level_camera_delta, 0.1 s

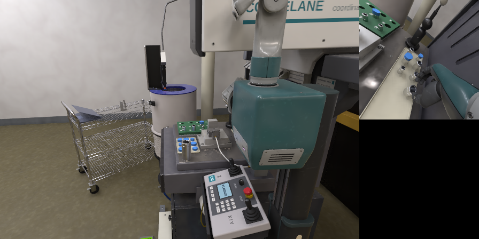R 456 523 1142, 0 100 0, 6 0 100, 29, tips 15 25 124, 24 69 125, 6 69 125, -10 41 66, -22 39 59. Base. Camera 610, -1 36 93, 100 3 0

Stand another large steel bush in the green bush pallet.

R502515499500500500507t500496500i500504500m500504500r500500500l500500499 B500500500
